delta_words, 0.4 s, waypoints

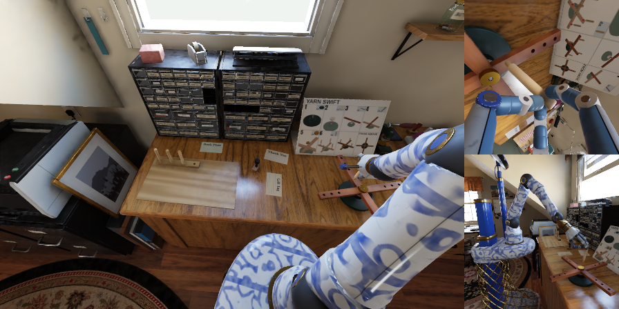R 547 600 427, 45 71 54, 43 -70 57, 7, tips 0 -5 131, 14 6 146, -14 5 146. Base. Camera 784, 0 78 63, 100 0 0

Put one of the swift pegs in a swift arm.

R right 103 down 13 near 17 tipaway 4 cw 10 tipright 3 close 7t500500500i494498498m507498497 B500500500
